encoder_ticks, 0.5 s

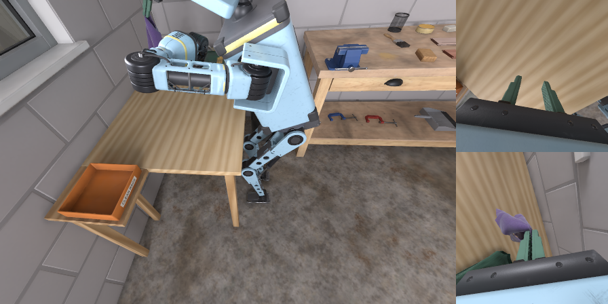R joints 145 37 -85 90 -87 92 -33, 576 -188 1235, 49 7 -87, 87 -7 48, 4. L joints 127 14 -94 127 -93 91 56, 346 23 970, 23 5 -97, -81 -54 -22, 43. Torso joints 414. Base. Camera 49 820 1481, 14 -62 -77, -99 -12 -8
3702,2468,1086,3071,1053,3100,1675,4,3494,2210,978,3498,987,3078,2687,43,414,0,0,2048

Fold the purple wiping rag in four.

3722,2450,1058,3055,1064,3118,1779,6,3430,2439,1001,3543,868,2904,2411,47,415,0,0,2048
